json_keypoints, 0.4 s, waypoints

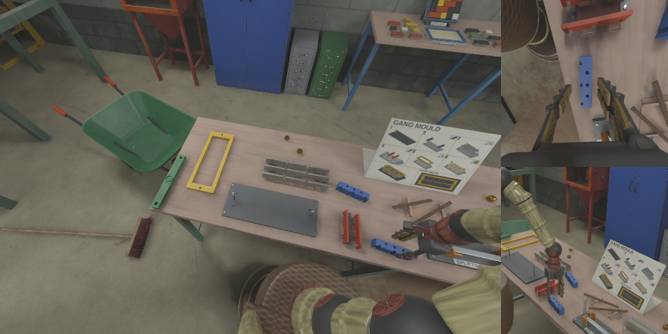R 345 -288 88, 0 0 -100, 100 -5 0, 56. Base. Camera 41 208 873, 51 16 -85, 30 -95 0
{"arm": {"points": [344.6, -288.8, 208.3, 306.8, -286.3, 88.2, 383.1, -290.5, 88.5]}, "base": [0.0, 0.0, 0.000]}

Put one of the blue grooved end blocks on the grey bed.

{"arm": {"points": [348.1, -295.0, 164.0, 310.2, -291.7, 43.9, 386.2, -298.1, 44.0]}, "base": [-0.1, 0.1, 0.000]}
